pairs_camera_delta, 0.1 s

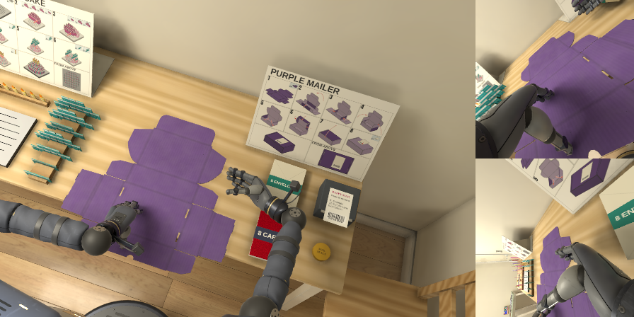R -21 69 1246, -97 -23 -9, 3 -49 87, 96, tips 15 -12 123, 21 106 124, 4 106 125, -13 107 122, -28 104 102. L -326 211 1256, -9 44 89, -31 84 -45, 96, tips 15 12 123, 21 -106 124, 4 -106 126, -13 -107 122, -28 -104 102. Base. Camera 1265, 9 -44 -89

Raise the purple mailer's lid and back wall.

R: position x=-2 y=+1 z=+4 thumb thumb_x=+0 thumb_y=+0 thumb_z=+0 index index_x=+0 index_y=+0 index_z=+0 middle middle_x=+0 middle_y=+0 middle_z=+0 ring ring_x=+0 ring_y=+0 ring_z=+0 | L: position x=-2 y=+5 z=+10 rotation rx=+1.5 ry=+0.3 rz=+0.0 thumb thumb_x=+0 thumb_y=+0 thumb_z=+0 index index_x=+0 index_y=+0 index_z=+0 middle middle_x=+0 middle_y=+0 middle_z=+0 | base forward=+0 left=+0 turn_left=+0.0
